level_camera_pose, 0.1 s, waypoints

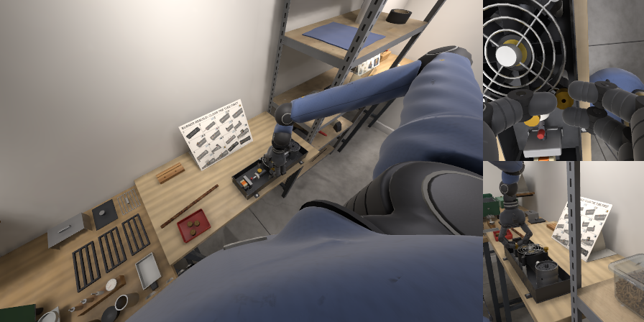R 169 762 472, 0 100 0, 48 0 -88, 8, tips 0 -18 158, 15 14 161, -15 10 160. Base. Head -24 55. Camera 1714, 0 82 57, 100 0 0
R542691368500600500548500412008t500500500i500500500m500500500 B500500500 E500500

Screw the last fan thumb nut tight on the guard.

R542691368500600500472500404000t500509495i500490495m500493497 E496498
